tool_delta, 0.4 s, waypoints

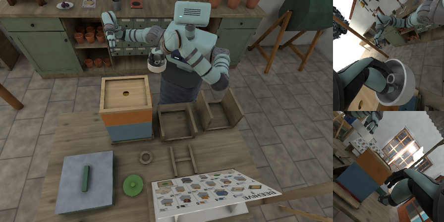R -267 634 854, 7 88 -47, 13 -48 -87, 30, tips 13 18 105, 21 61 105, 5 60 105. L -5 578 708, 0 100 0, 91 0 -41, 24, tips 13 -20 105, 20 -57 105, 6 -56 105. Base. Camera 985, 7 82 57, 100 -8 0

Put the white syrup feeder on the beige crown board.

R499499500500500498500t500500500i500499501m500501501 L500498500500500500486t500486496i499507498m500508497 B529395612
